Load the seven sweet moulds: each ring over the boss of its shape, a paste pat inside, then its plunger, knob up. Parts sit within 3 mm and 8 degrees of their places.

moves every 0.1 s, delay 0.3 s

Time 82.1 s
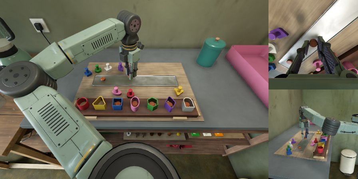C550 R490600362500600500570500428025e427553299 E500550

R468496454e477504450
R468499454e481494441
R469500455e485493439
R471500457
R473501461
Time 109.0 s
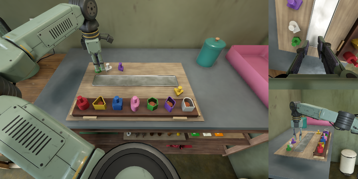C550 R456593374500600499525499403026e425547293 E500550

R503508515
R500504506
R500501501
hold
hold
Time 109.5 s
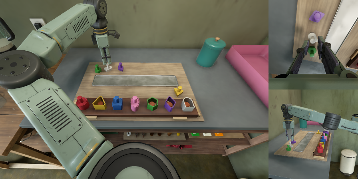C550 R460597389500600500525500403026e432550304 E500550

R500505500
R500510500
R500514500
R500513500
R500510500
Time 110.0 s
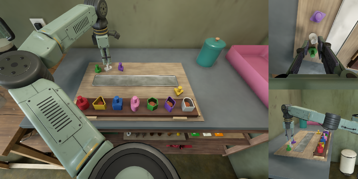C550 R460599389500600500525500403026e431551304 E500550

R500506500
hold
hold
R500500500500500500489
hold
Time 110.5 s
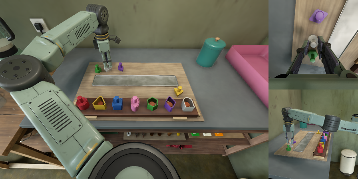C550 R460604389500600500525500403026e430553304 E500550

hold
hold
R500499500
R501492499
R504484497500499500497
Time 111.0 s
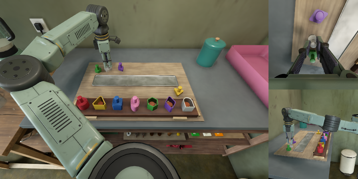C550 R460604389500600500525500403018e430553304 E500550

R513478491500496500500
R523476484500493500500
R534481475500491500500
R542489469500488500500
R546494467499487500500
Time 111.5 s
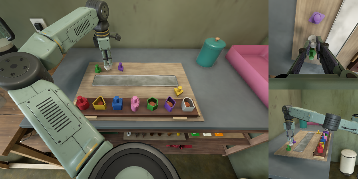C550 R464597386500600500528500404017e431548302 E500550

R547495467499487499500
R547494467499487499500e503491498
R548494465500487499500e504497503
R549494465500487500500e507494505
R547495466499487500500e509497510
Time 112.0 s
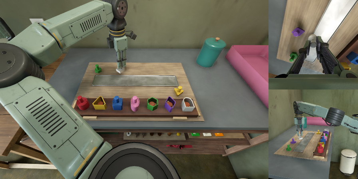C550 R483592372499600500546501411017e431542299 E500550

R547494467499487499500e511500514
R548494466499487499500e514498515
R548494466499487499500e517500518
R548494467500487500500e520499520
R547495467500486500500e524503524
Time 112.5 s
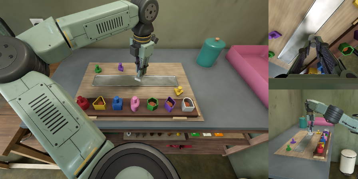C550 R508590354499600500565501424017e435540302 E500550

R547495467499487500500e527496522
R547495467499487499500e531496522
R546494467500487499500e534495521
R544498468500487499500e535501523
R539501472500489500500e535503522
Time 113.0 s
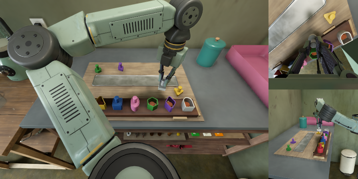C550 R532586337499600500581501442017e447539313 E500550

R530507479499492500500e527503516
R519510487499495499500
R508507495500497499500
hold
R500500500
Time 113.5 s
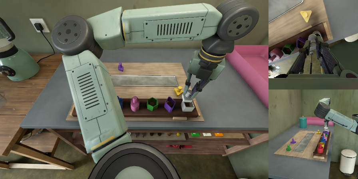C550 R554587321499600500592501460017e465538324 E500550

hold
R500501500
R500504500
R500508499
R500511499
R500511500
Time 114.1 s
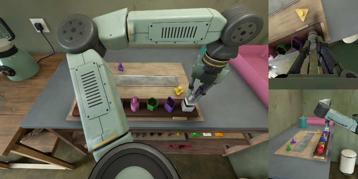C550 R555589320500600500592500461017e466538324 E500550

R500508501
R500505500
hold
hold
hold
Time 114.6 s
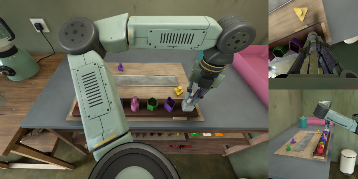C550 R555593320500600500592500461017e465540324 E500550

R500500500500500500509
hold
hold
hold
R500496500
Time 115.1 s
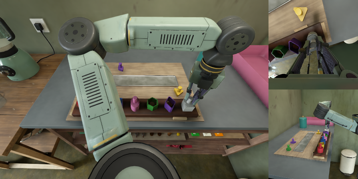C550 R555594320500600500592500461024e465540324 E500550

R500488500
R499482503
R499479509
R498485520
R498496532
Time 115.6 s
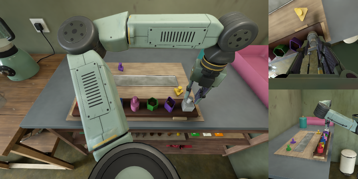C550 R555589320500600500592500461026e465538324 E500550

R497511539
R498523542
R498528536500501500500
R498526525
R499517514
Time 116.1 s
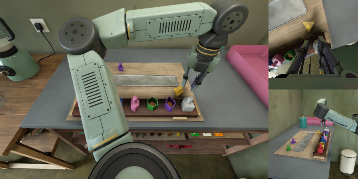C550 R554590336500600500592500461026e465541325 E500550

R500508506
R500502501
hold
hold
hold
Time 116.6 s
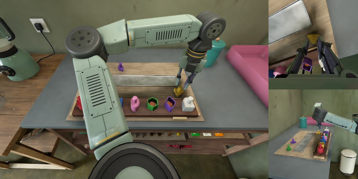C550 R554598344500600499592500461026e465546327 E500550

R500505500e500506502
R500510500
R500513500
R500513500
R500509500
R500506500
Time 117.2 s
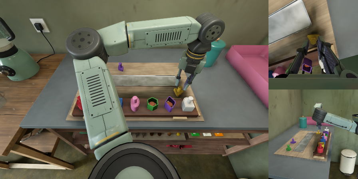C550 R554600344500600500592500461026e465548328 E500550

hold
R500501500
R500500500500500500489
hold
hold
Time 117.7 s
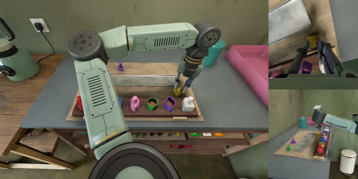C550 R554604344500600500592500461026e465549328 E500550

hold
hold
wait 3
R500499500
R500493500
R500485500500500500497
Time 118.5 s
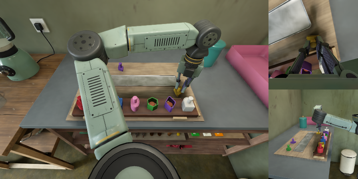C550 R554604344500600500592500461018e465549328 E500550

R500473500
R499464500
R494458498500501500500
R485458496500503500500
R471463493500506500500
